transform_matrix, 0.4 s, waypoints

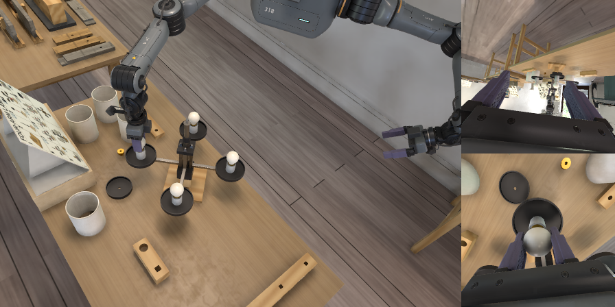R 632 -336 221, 0 -1 -100, -95 -30 1, 43. L 312 499 310, 7 -78 -62, 100 9 0, 94. Base. Camera 1275 128 1145, -62 -13 -77, -34 93 12
right matrix: 0.297 -0.955 -0.004 0.632 -0.955 -0.297 -0.013 -0.336 0.011 0.008 -1.000 0.221; gripper: 0.043
left matrix: -0.054 0.996 0.069 0.312 0.619 0.088 -0.781 0.499 -0.784 0.001 -0.621 0.310; gripper: 0.094
base: 0.000 0.000 0.000

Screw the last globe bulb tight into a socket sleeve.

right matrix: -0.617 -0.787 0.006 0.633 -0.787 0.617 -0.010 -0.336 0.004 -0.010 -1.000 0.221; gripper: 0.033
left matrix: -0.054 0.996 0.069 0.312 0.618 0.088 -0.781 0.499 -0.784 0.001 -0.621 0.310
